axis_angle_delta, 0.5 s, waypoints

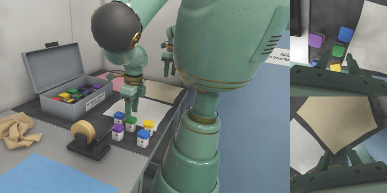R 263 -68 130, 0 0 -100, 0 -100 0, 49. L 137 299 78, 0 -1 -100, 41 -91 1, 47. Base. Camera -351 743 455, 63 -66 -42, -69 -72 9

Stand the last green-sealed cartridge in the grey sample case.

right position: 0.0 0.0 0.0; rotation: 0.96 -0.20 0.18 0.1
left position: 0.0 0.1 -2.9; rotation: 0.92 -0.36 -0.18 0.4
base: 0.0 0.0 0.0
